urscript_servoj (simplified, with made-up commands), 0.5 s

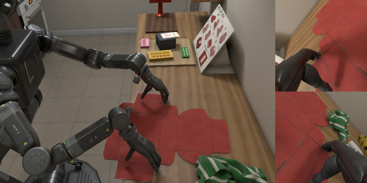R joints 46 42 -34 90 36 -87 31, 545 -340 883, -17 -8 -98, 97 -17 -15, 96, tips 15 -12 123, 21 106 124, 6 105 126, -13 107 122, -28 104 102. L joints 60 8 -48 68 28 -83 28, 609 59 883, -13 10 -99, -97 17 15, 96, tips 15 12 123, 21 -106 124, 5 -102 126, -13 -107 122, -28 -104 102. Torso joints 301. Base. Camera 576 -1077 1746, -3 81 -58, 100 0 -5
right: servoj([0.8011, 0.7369, -0.6015, 1.5736, 0.6218, -1.5165, 0.5375])
right: rq_move(0)
right: set_thumb([0.015, -0.012, 0.123])
right: set_index([0.021, 0.106, 0.124])
right: set_middle([0.006, 0.105, 0.126])
right: set_ring([-0.013, 0.107, 0.122])
right: set_little([-0.028, 0.104, 0.102])
left: servoj([1.0474, 0.1400, -0.8307, 1.1837, 0.4829, -1.4506, 0.4807])
left: rq_move(0)
left: set_thumb([0.015, 0.012, 0.123])
left: set_index([0.021, -0.106, 0.124])
left: set_middle([0.005, -0.102, 0.126])
left: set_ring([-0.013, -0.107, 0.122])
left: set_little([-0.028, -0.104, 0.102])
set_torso([0.301])
set_base([0.000, 0.000, 0.0000])

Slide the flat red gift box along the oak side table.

right: servoj([0.8120, 0.7259, -0.6068, 1.5432, 0.6310, -1.5216, 0.5230])
right: set_middle([0.004, 0.103, 0.127])
left: servoj([1.0566, 0.1283, -0.8289, 1.1428, 0.4965, -1.4494, 0.4646])
left: set_middle([0.005, -0.101, 0.127])
set_base([-0.002, 0.000, -0.0002])
